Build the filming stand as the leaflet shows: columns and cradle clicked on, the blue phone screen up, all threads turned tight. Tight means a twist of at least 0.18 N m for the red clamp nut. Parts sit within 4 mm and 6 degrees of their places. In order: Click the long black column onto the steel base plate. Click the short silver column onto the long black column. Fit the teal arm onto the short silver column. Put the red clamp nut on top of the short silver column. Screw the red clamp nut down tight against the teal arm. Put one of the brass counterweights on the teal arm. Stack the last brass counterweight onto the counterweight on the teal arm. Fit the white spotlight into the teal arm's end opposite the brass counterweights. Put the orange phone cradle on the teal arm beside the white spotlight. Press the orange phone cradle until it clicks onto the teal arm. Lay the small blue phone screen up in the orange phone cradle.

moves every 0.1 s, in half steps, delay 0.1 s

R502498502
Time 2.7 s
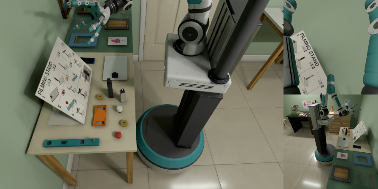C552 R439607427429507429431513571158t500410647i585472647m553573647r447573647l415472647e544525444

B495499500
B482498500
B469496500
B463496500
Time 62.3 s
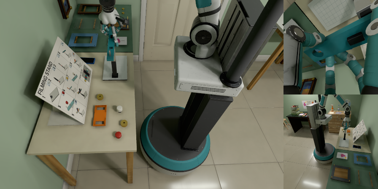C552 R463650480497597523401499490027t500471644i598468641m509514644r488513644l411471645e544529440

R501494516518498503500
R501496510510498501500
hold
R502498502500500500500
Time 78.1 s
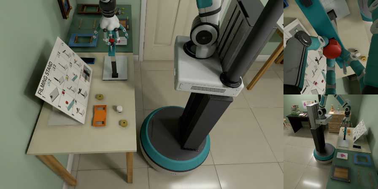C552 R466653461500600500519500402026t500479646i589471645m513519645r489516646l412472645e544529439

R502508500t500522487m486483488r514483488
R504512500
R504514500
R502498502
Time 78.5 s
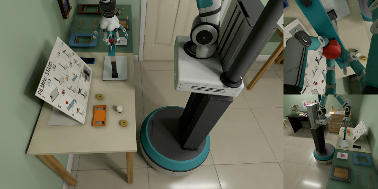C552 R465653461499600501519501402026t500479645i589471645m513518645r489515646l412472645e544529439

hold
hold
R502500500
hold
hold
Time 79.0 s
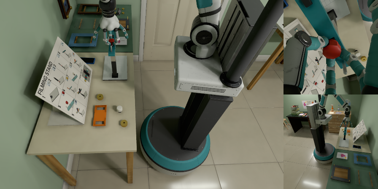C552 R465653461500600500519500402026t500479645i589471645m513519645r488516646l412472645e544529439

R504488500
R504476500
R502478500t500519489m488485490r514485489
R502490502t500514492m490489493r511488492
hold
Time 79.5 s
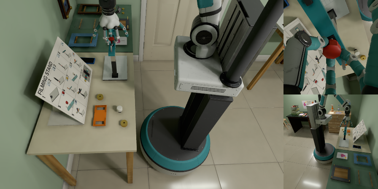C552 R466650461500600500519500402026t500479645i589471645m513519645r488516646l412472645e546528439

hold
hold
R502504500
R502508500
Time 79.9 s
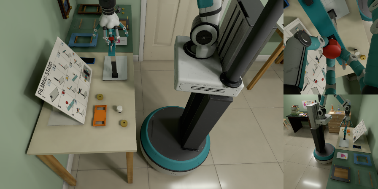C552 R466650461500600500519500402027t500479646i589471645m513519646r488516646l412472645e546528439

R502510502
R502508502
R504508502
R504508500
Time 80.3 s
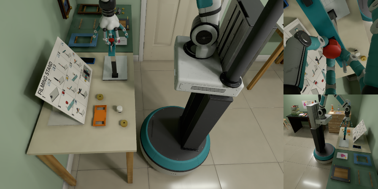C552 R465652461500600500519500402027t500479646i589471645m513519646r488516646l412472645e545529439

R502510500
R502510500t500516492m490487492r512487491
R504498502t500519489m488485490r514485488
hold
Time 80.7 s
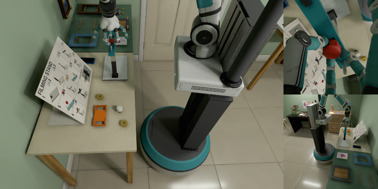C552 R466652461500600500519500402026t500479646i589471645m513518645r489516646l412472645e544529439

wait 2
R502498500
hold
R502500500t500515492m490488493r511488492
R502502502m490489493r510489492
R502506502r511488491
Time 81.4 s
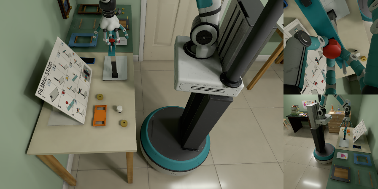C552 R466653461500600500519500402026t500479646i589471645m513518645r489516646l412472645e544529439

R502510502t500518490m488487491r512486490
R502512500t500520488m487485489r513484488
R502498502t500522487m486484489r514484488
hold
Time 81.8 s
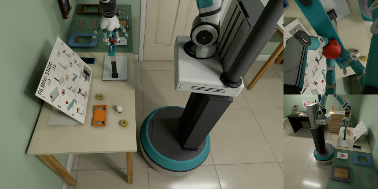C552 R466653461500600500519500402026t500479646i589471645m513518645r489515646l412472645e544529439

hold
Rm486484488
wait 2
R502500500t500518490i499500501m488487491r512487490l501500501
R502502500t500515492m490489493r510489492
Rr511488492l500500501
Rt500518490i500500499m488487491r512486490l499500500
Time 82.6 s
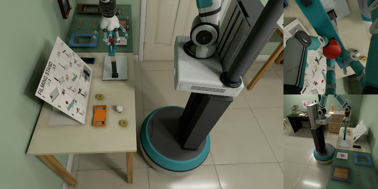C552 R465653461500600500519500402026t500479646i588471646m513518645r489516646l412471646e544529439

Rt500520488i501500499m487485489r513485488
Rt500522486m486484488r514483487l499500499
R504500500t500522487
Rr514484488l500500499
R502498500
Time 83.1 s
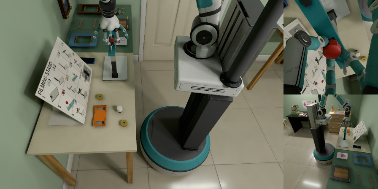C552 R466653461500600500519500402026t500479645i589471645m513518645r489515646l411471645e544529439

R498496500
R500498500t500521488m486484489
R502502502t500515492i499500501m490489493r511488492l501500501
Rr511489492l500500501
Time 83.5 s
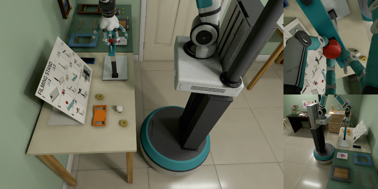C552 R465653461500600500519500402026t500479645i589471645m513518645r489516646l411471645e544529439

R502504502t500517491i500500501m489488492r512487491
R504504502t500519489m488486490r513485489
R504502504t500521487i500500499m486484489r515483487
R502500504t500522487i501500499
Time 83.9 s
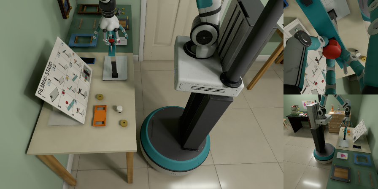C552 R465653461500600500519500402026t500479645i588471646m512519645r488516646l411471646e544529439

Ri500500499
R502502502t500521487l500500499
hold
R502504502
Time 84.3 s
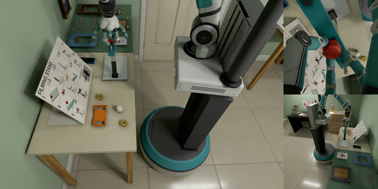C552 R465653461500600500519500402026t500480645i588471645m513519645r488516646l412472645e544529439

hold
R506502504
R504500504
hold
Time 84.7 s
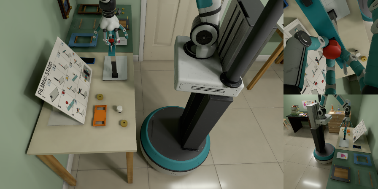C552 R465653461500600500519500402026t500480645i588471645m512519645r488516646l411471645e544529439

R502502502
hold
R504504502
hold
R506502502
R506500500
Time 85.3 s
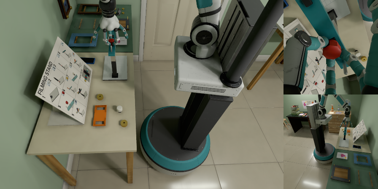C552 R465653461500600500519500402026t500480645i588471645m512519645r488516646l411471645e544529439

R504502500
hold
R502502502t500517490m489485490r514486489l500500501
R502502502t500513493m491488492r512489491
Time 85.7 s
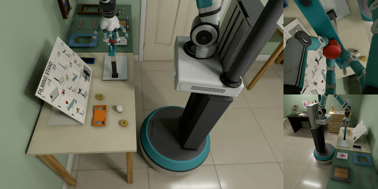C552 R466653461500600500519500402026t500480645i588471645m513519645r488516646l411471645e544529439

R502502502m490488492
R504502502t500514493
R504502502
R502504502
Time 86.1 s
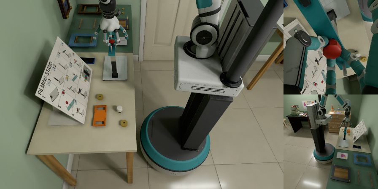C552 R466654461500600500519500402027t500479646i588471645m513519645r489516646l411471646e544529439

R502504502
R502502502t500515492m489488492r511488491l500500499
R504500502
R502502502498500500500t500518490m488486491r513486490
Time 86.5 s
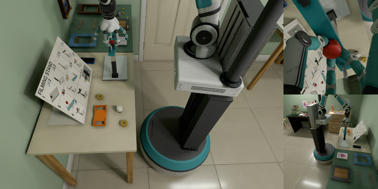C552 R466655461500600500519500402027t500479646i588471645m513519645r489516646l412472646e543529439

R502504502t500520488m486484489r514484488
Rt500521487m486483488r515483487
R504506502
hold
R502504502498500498500
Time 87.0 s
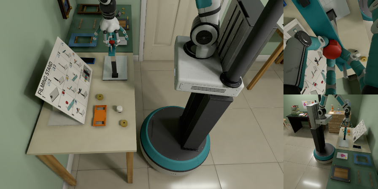C552 R466655461500600499519499402026t500480645i588471645m513518645r489516646l411471645e543529440

hold
R504502502
R504502500
R502498502
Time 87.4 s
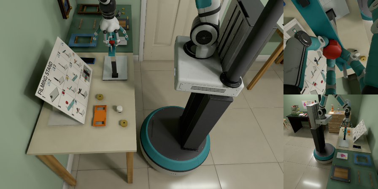C552 R466655461501600498519498402026t500480645i588471645m513519645r489516646l411471645e542530440

R502498502
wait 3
Rt500520488m485484488
Rt500514493i499500501m488488492r511488492l501500501
Rm488489492
Ri500500501
Ri501500500l499500500
hold
R502500502
hold
hold
Rt500517491m487487491r512486490
R502502502t500519489m486485489r514484488
Rt500521487m485483488r515483487
hold
hold
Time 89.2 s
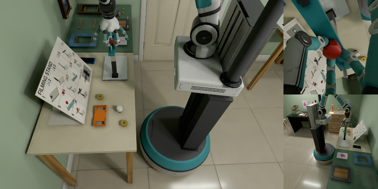C552 R466655461501600498519498402026t500480645i589471646m513519645r489516646l411471645e542530440

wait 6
R502498502
hold
hold
hold
R502500500502516502500
R502502500504536502500t500515492i499500500m487487491r512486490l501500500
R504502502502564500500t500514492m487488491r512487491
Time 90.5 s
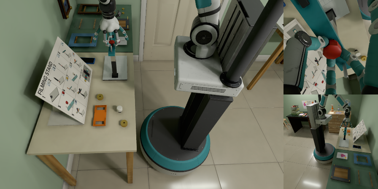C552 R465655461500600499511499401026t500480645i589471646m513519645r489516646l411471645e543529440

R504502502500590500500t500518490m485485489r513484489
R504502502500602500500t500521488i501500500m484483488r515483487
R504502502500606500500
R504502502500606500500m485484488
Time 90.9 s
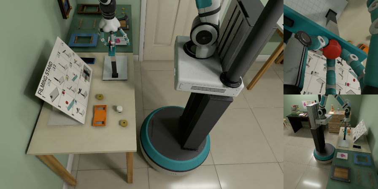C552 R466655461500600500450500414026t500479646i589471645m513519645r489516646l412471645e543529440

R504502502500606500500
R504502500500606500500
R506502500500606500500
R504502500500604500500
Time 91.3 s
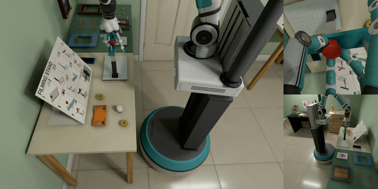C552 R466655461500600500404500474026t500479646i589471646m513518645r489516646l412471645e543529440

R504502498500604500500
R504502498498606500500
R504502498498606500500
R504502498500606500500
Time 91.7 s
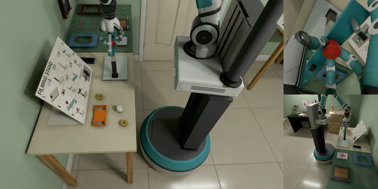C552 R466655461500600500408499539026t500479646i589471646m513519645r489516646l412471645e543529440

R502502498500606500500
R502502498498606500500
R502502498498604500500
R500502498500604500500
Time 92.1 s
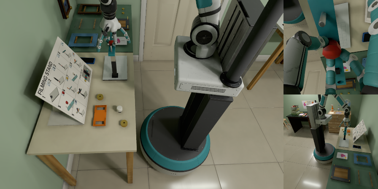C552 R467655461500600500471500596026t500480646i589471646m513519645r489516646l412471645e543529440

R500502496500606500500
R500502498500606500500
R500502498500606500500
R498502498500606500500
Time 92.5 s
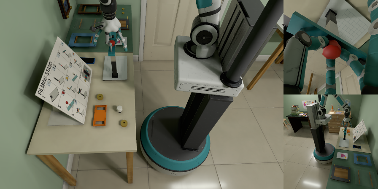C552 R466655461500600500545499589026t500480646i589471646m513519645r489516646l412471645e543529439

R498502498500606502500
R498502500500604502500
R498502500498604502500
R498502500498602500500
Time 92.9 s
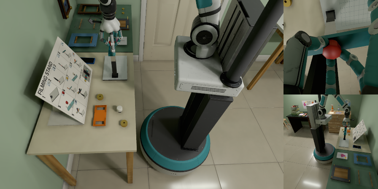C552 R466655460500600500591500542026t500480645i589471646m512519645r489516646l412471645e543529439

R500502500500572500500
hold
hold
R500502502500502500500
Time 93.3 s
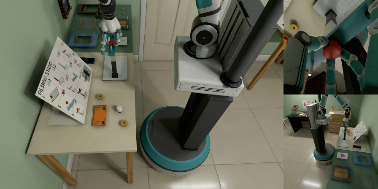C552 R466655460500600500600500492026t500480646i589471646m513519645r489516646l412471645e543529439

hold
hold
R500502500500496502500t500518490m487486490r513485489
R498502500498492502500t500508496m494494496r506494496
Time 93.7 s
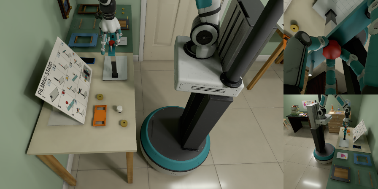C552 R466655460501600500600500492026t500480645i589471646m512519645r489516646l412471645e543529439

R498502500498486502500t500499500m500500501r501500500
R500502500500476502500m501500500r500501500
R500502500500444500500t500499500
R500500500500410500500t500499500m501500499r500500499
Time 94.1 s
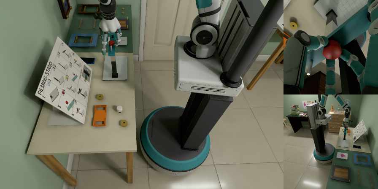C552 R466655460500600500600500507030t500478646i589471646m513521646r487517647l412471645e543529440

R502498502500396500500t500498500m501500499r500501499
R504498502500392502500t500497500m502501499r500502499
R502498502500392500500
R502496502500392500500r502502500
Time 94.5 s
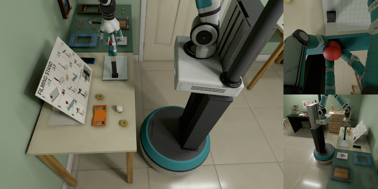C552 R466656460500600500567500574035t500476646i589471646m515523645r485519646l412471645e543529440

R502496502498392500500r501501500
R504496502498392500500m499499500
R504498502500392500500m498498500r502499499
R504498502500392500500
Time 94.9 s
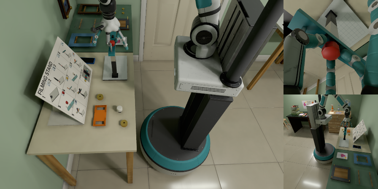C552 R466655461500600499494501600036t500475646i589471646m515522645r486521646l412471645e543529440

R502498502500392500500i503499498m499499500r500499500l497499499
R502496502500392500500
R502496502500392500500
R502498502500392500500t500499500i510497495m501500500r498502500l491497494
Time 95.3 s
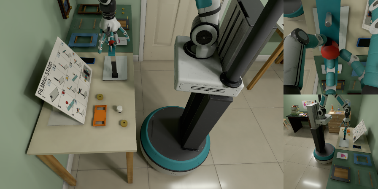C552 R466655461501600500424500566034t500475646i591471644m514521645r486520646l409470644e543529439

R502498502500394500500i511496494m501501501l488496492
R502500502500394500500t500498500i513496491l487496492
R502500502500392500500t500499501i509497493m501501501l490497493
R500500502500392500500t500499501i508497493l491497493
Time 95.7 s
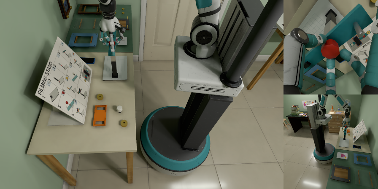C552 R466655461500600501400500492038t500473646i604467637m515522646r484522646l396466636e543529439

R500498502500392500500i507497494l493498494
R500500502500392500500m501500500
R502500500500392500500
R502500500500392500500i501500499l498499499
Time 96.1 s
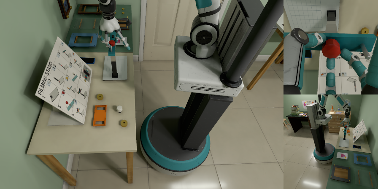C552 R465655461500600501436501423039t500473647i612463630m516522646r484522646l389464630e543529440

R502500500500392500500
R502500500500392500500
R502500500500394500500
R502500500500394500500i502499498
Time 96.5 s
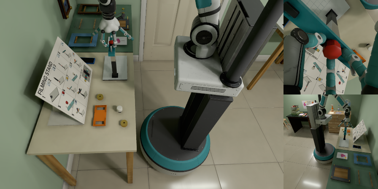C552 R465655461500600500510500401039t500473647i611464631m516522646r484522646l388464630e542529440

R502498500500392500500
R502498498500392500500
R502500498500412500500i501500499r500500501
R504500500500454500500
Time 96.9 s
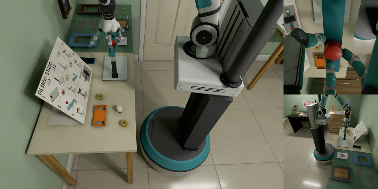C552 R465655461500600500571500430039t500473647i612463630m516523646r483521646l389464631e542529440

Rr500501501
Rr500501500
Ri502499498
Rt500504500m498498500r502497500
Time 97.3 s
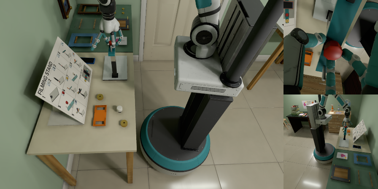C552 R465656460500600500584500446039t500473647i611464631m516522646r484522647l389464631e542529439

R502496502498504502500t500505500m496495500r503496500
R502496502498512500500t500505500i501500499m497496500r503496500
R502496502500522500500t500505500m500501500r503496500
R502498502500540500500t500503500m499499499
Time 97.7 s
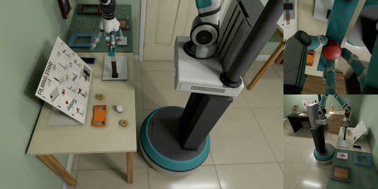C552 R465655461500600500579500439031t500478647i612464630m516521647r487518647l389464631e543529440

R502498502500572500500t500507496i499500500m494493496r504495497l500500499
R502498502500598500500t500513492i497501503m490487493r507490493l503501502
R502498504500606500500t500519488i495502504m487483490r510485490l505502504
R502498504500608500500t500522486i494502505m485481487r511484488l505502504
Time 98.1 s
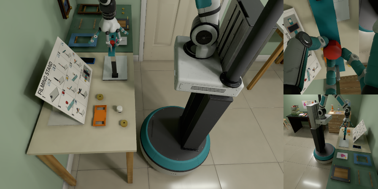C552 R465655461500600500527500404027t500480646i608465634m515520647r488517646l395466636e543529440

R504496502500608500500t500522485i494502504m485480487r511483488l503501503
R504496502500606500500t500522486i494502505m486480487l502500501
R504496502500606500500i494502504r511484489l501500500
R504496502502608500500i494502504m487480487l502501501
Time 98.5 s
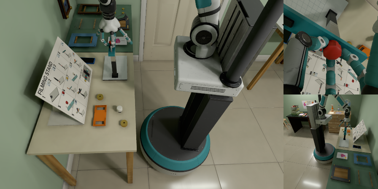C552 R466656461500600500451500413027t500480646i601467639m514520646r488516646l400467640e543529440

R504496500502608500500i496501502l505502503
R504496500500608500500i496501502l506502504
R504496500500606502500
R502496500500606500500i496501502l504501502
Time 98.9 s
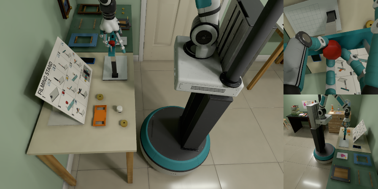C552 R466656461500600501403500474027t500480646i595469642m514520646r488516646l405469643e543529440

R502496498500608500500i496501502l501500500
R502496498500608500500
R502496498500608500500i497501501m488480487l502501501
R502496498500608500500
